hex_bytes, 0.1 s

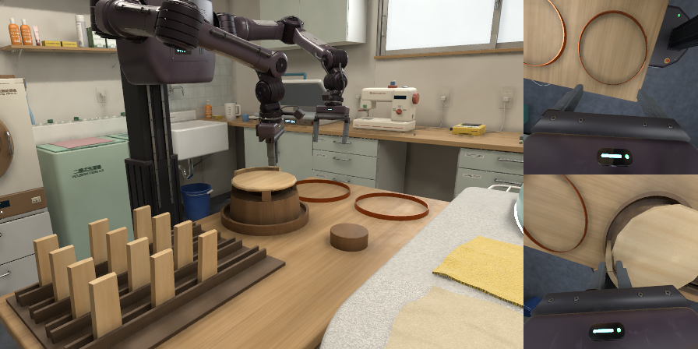R 28 248 1086, 3 99 10, -31 11 -94, 19. L 240 230 1316, -11 98 -18, -84 0 55, 100. Base. Camera 401, -1 26 97, 100 3 0

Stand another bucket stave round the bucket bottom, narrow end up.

76591C7B27FD7EA719B9E7FC801800800800800167800800800
